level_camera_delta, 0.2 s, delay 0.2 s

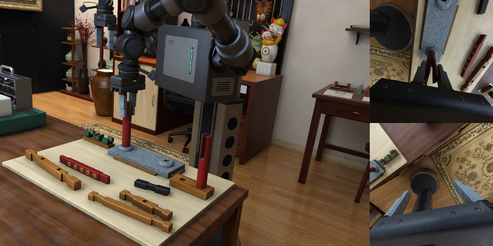R -321 113 1344, 0 100 -1, -60 0 80, 110. L -160 290 994, 0 100 0, -57 0 -82, 27. Camera 1209, 3 30 95, 100 -9 0

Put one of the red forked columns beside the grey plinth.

R500500500 L500500500500500500514
